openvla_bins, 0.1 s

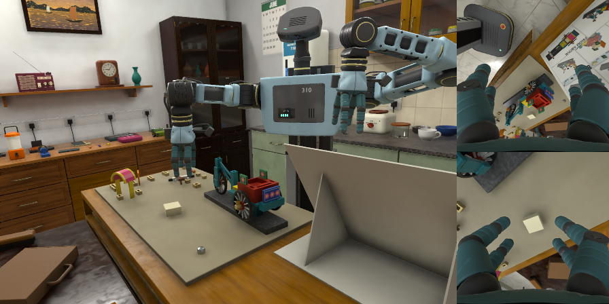R -131 48 889, 2 96 30, -2 30 -96, 60, tips 19 -38 131, 19 38 131, -19 38 131, -19 -38 131. L 308 -73 767, -3 97 25, -18 24 -95, 112, tips 19 66 131, 19 -66 131, -19 -66 131, -19 66 131. Base. Camera 404, -6 -97 -23

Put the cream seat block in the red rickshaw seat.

121 138 132 125 116 122 139 128 128 128 128 128 128 128 128 128 128 128 128 128 128 128 128 128 128 255 128 128 128 128 128 128 128 128 128 128 128 128 128 128 128
